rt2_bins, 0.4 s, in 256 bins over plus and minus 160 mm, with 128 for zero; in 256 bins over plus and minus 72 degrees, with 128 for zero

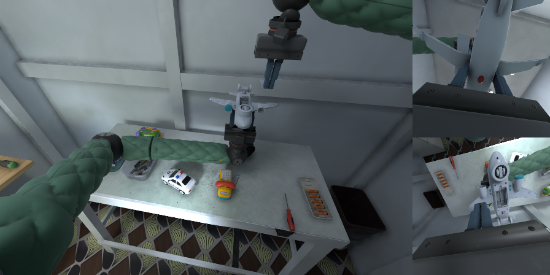R 643 -88 496, 3 1 -100, 0 100 1, 4. L 650 -28 397, 0 0 100, 0 100 0, 51. Base. Head 9 39. Camera 149 13 684, 76 13 -64, 16 -99 0

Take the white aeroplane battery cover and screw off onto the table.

0 150 67 120 128 128 128 255 128 128 128 128 128 128 159 128 128 128 128 128
